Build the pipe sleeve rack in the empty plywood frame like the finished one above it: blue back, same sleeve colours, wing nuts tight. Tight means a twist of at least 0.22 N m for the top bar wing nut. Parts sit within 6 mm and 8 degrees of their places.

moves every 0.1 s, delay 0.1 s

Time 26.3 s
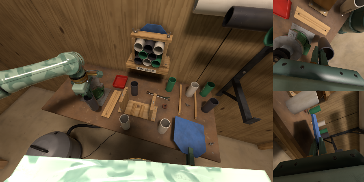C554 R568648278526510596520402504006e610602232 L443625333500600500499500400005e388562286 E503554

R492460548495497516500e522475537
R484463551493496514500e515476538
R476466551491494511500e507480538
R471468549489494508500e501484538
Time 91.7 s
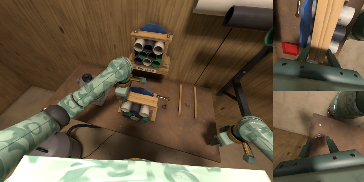C554 R605655283499600500403499476050e623588214 L490628335503599510474511404055e432595290 E503554

L500505500
L499504500
L500499500
hold
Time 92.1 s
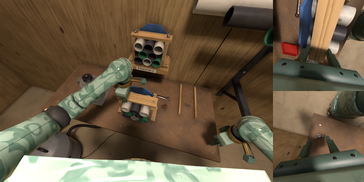C554 R605655283499600500403499476050e623588215 L491629336503599510474511404055e433595290 E503554

hold
L499500499
hold
hold
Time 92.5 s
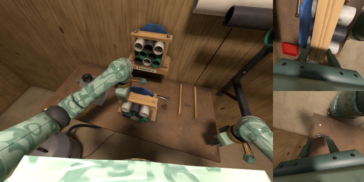C554 R605655283499600500403499476050e623588214 L491629335503599510474511404055e432595289 E503554

R499505500 L500500500500500501510
R499512500 L500500500500500501506
R499517501
R500520501 L500498500
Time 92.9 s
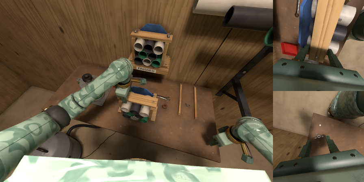C554 R605658283499600500403499476050e622589214 L491629335502599510474510404061e433595289 E503554

R500517500 L499495500
R500512499500500500460e493507499 L498490499
R500505500500499500460 L494482498500499499500
R499501500500500500464 L486476499499498499500
